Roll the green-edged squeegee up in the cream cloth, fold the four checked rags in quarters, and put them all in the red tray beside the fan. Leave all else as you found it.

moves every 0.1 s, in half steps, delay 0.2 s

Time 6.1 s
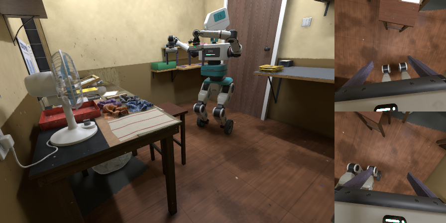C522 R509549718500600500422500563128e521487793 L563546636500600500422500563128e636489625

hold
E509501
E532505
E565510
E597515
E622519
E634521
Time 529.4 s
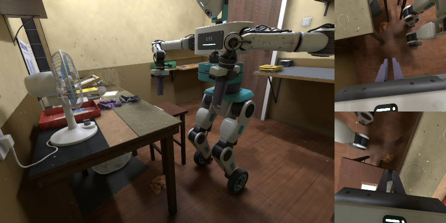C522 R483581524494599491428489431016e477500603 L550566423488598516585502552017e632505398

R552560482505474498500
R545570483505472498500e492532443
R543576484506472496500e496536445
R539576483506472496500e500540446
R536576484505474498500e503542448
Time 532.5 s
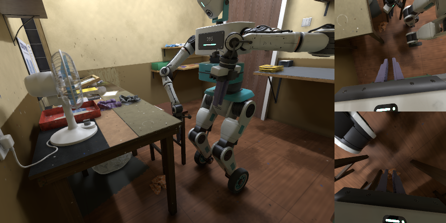C522 R510671514500600500472500404016e493548562 L552566424488598516585502552017e634505399

R475500486 B486500500
R475500486 B486500500
R478500485 B487500500
R482500486 B488500500
R485500490 B490500500
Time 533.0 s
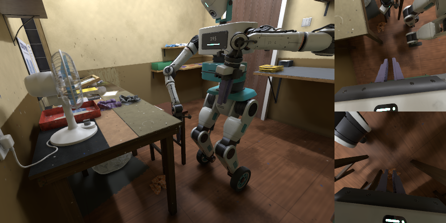C522 R510671514500600500472500404016e500548563 L559566428488598516585502552017e640505403

R490500494 B493500500
R493500497 B496500500
hold
hold
R499500502 B501500502
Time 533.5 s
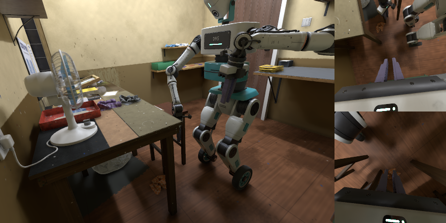C522 R511671515500600500472500404016e504548564 L563566430488598516585502552017e644505405

L503500499 B500500504
R499500502 L505500498500498500500 B500500505
R500500504500502500500 L507500499 B500500506
R500500506 B500500507
R499500508500502500500 L503500499 B500500508
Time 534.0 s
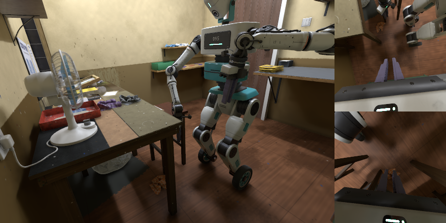C522 R511671514500600500473500404016e504548564 L564566430488598516585502553017e646505406

R498500510500502500500 L504500500 B500500509
R498500510500504500500 L505500498500498500500 B500500511
R497500512 L505500498 B500500512
R496500514500504500500 B500500513
R495500515500506500500 L503500499 B500500514
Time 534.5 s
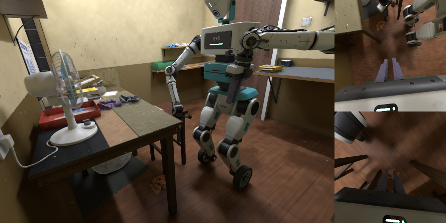C522 R511671513500600500474500403016e502547562 L569566428487598515582502557017e652504408

R497500516 L504500500500498500500 B500500515
R497500516500504500500 L504500500 B500500516
R496500518500506500500 L503500499 B500500517
R494500520500508500500 L504500497 B500500518
R493500521500508500500e492492511 B500500518
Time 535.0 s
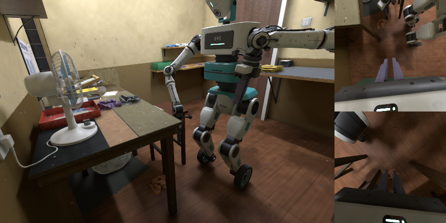C522 R511671512500600500475500403016e499547560 L576566426486598514578502562017e660504411

R492500523500506500500 L503500499 B500500519
R493500524500506500500 L503500499500498500500 B500500520
R495502525500508500500 L504500500 B500500521
R494500525500508500500 L504500500 B500500522
R492500524500508500500 B500500523
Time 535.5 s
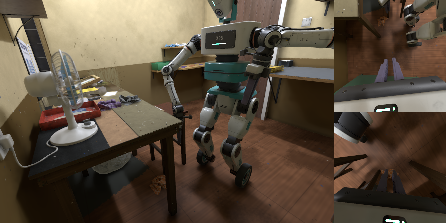C522 R511671511500600500476500403016e496546557 L585566424485598513573502568017e670503416

R493500526500508500500 L503500499 B500500523
R493500529500508500500 B500500523
R491500530500508500500 B500500523
R492500529500510500500 B500500524
R491500528500510500500 B500500524
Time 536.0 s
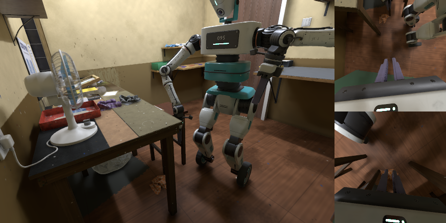C522 R512671510500600500477500403016e492545553 L596566423484598512567502574017e682503423

R491500531501508498500 L503500500 B500500524
R492500532501508498500 L503500500500498500500 B500500524
R493500530500510500500 B500500525
R492500530500510500500 B500500525
R491500530500510500500 B500500525
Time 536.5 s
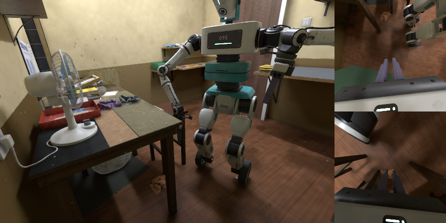C522 R512671510500600500477500403016e488544549 L607566422483598510559502581017e692503431

R491500530500510500500 B500500524
R492500531500510500500 B500500524
R490500532500510500500 B500500524
R492500529500508500500 B500500524
R491502529500508500500 L497500500 B500500523
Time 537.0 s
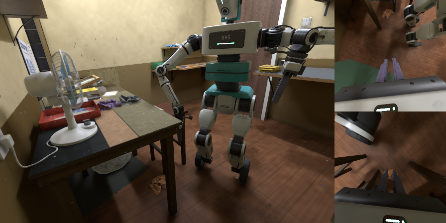C522 R512671510500600500477500403016e485543545 L618566423482598508551502586017e702503440

R492502531500510500500 B500500522
R492500530500510500500 B500500522
R493500529500508500500 L500500500500502500500 B500500522
R493500526500508500500 B500500521
R492500526500508500500 L497500500 B500500520
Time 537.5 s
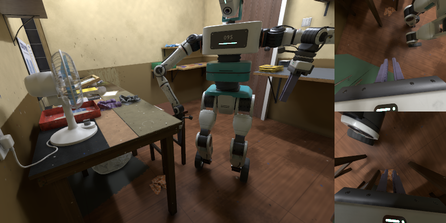C522 R512671510500600500477500403016e482542542 L628566425481598507543502590017e710503448

R493500528500508500500 B500500520
R492500527500508500500 L497500500 B500500519
R493500524500508500500 L497500499 B500500518
R492500524500508500500 L496500498 B500500517
R494500523500508500500e495494510 B500500516
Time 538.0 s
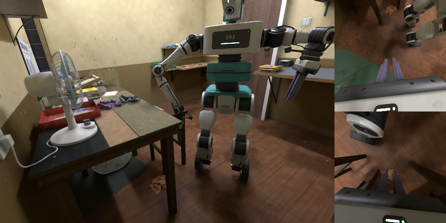C522 R512671510500600500477500403016e480541538 L636566427480598505537502593017e717503456

R494500520500506500500 L497500499500502500500 B500500515
R493500519500506500500 L497500499 B500500514
R493500520500506500500 L497500499 B500500513
R497500518500506500500 L496500498 B500500512
R496500518 L496500498 B500500511
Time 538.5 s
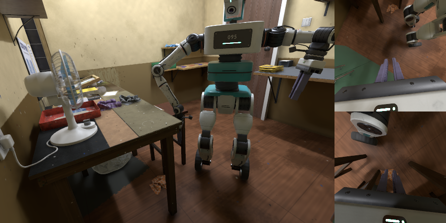C522 R511671511500600500476500403016e479540534 L642566429480598504532502595017e721504463

R495500516500504500500 L496500497500502500500 B500500510
R496500514500506500500 L496500500 B500500508
R497500511 L496500500 B500500507
R497500511500504500500 L495500498 B500500506
R498500510 L496500497500502500500 B500500505
